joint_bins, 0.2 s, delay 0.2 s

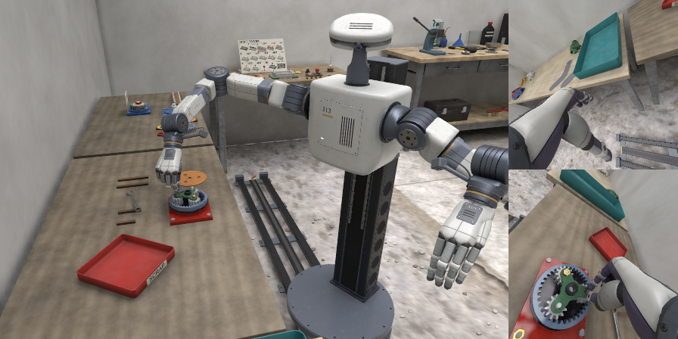R joints 112 74 -124 102 -73 40 157, 534 -350 88, 0 0 -100, 76 66 0, 0, tips 15 39 123, 16 53 125, 7 44 73, -10 40 65, -21 39 59. L joints -16 65 46 122 72 -89 12, 409 473 188, 0 0 -100, -100 0 0, 96, tips 15 12 123, 21 -106 124, 4 -106 125, -13 -107 122, -28 -104 102. Torso joints 610. Base. Camera 1121 652 705, -62 -65 -44, -72 69 -1

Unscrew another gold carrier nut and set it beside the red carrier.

120 124 135 119 150 136 91 1 129 132 127 129 123 127 128 128 124 128 129 125 128 129 125 128 129 127 128 128 129 129 255 128 128 128 128 128 128 128 128 128 128 128 128 128 128 128 128 128 128 128
